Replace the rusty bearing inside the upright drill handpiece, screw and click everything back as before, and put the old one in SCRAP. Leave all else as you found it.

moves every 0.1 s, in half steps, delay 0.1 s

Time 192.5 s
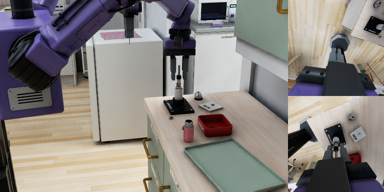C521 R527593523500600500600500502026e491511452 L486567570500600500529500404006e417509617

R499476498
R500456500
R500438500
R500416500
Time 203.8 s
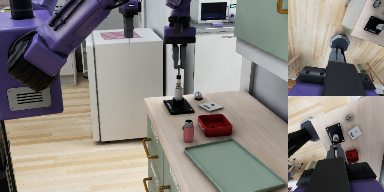C521 R527583523501600500600499502011e489509451 L485567569500600500529500404006e417509617

R499510498
R499504498498500501510
R499504498498500501506
hold
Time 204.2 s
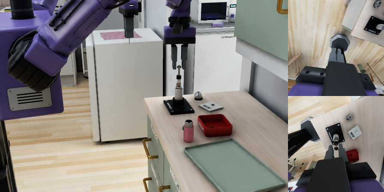C521 R527584523500600500600500502021e488509451 L485567570500600500529500404006e417509617

R500498500
R500496500
R500488500
R500482500
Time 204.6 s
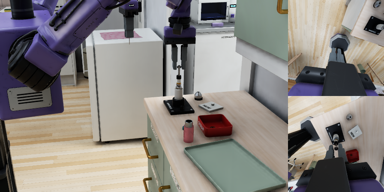C521 R527584523500600500600500502017e488509451 L485567570500600500529500404006e417509617

R501484502
hold
R500498500
hold
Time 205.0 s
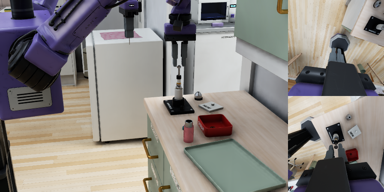C521 R527581523500600500600500502017e488508451 L485567570500600500529500404006e417509617

R499500498500500500491
hold
R500502500
R500506500
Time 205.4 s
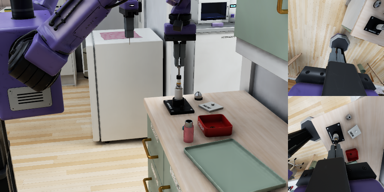C521 R527581523500600500600500502006e488508451 L486567570500600500529500404006e417509617

R500512500
R500518500
R500526500
R500538500
